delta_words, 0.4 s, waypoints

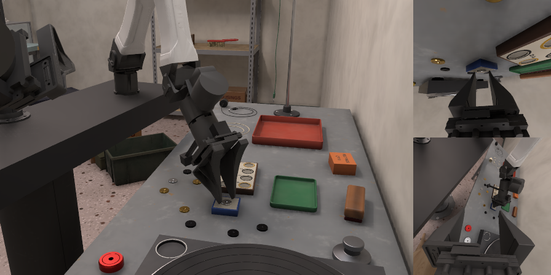R -221 107 534, 32 63 71, 89 -45 -1, 75. L 35 366 673, 42 67 -61, 82 0 57, 29. Camera 393, 0 34 94, 100 0 0

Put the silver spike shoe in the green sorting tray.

R right 0 L right 2 near 2
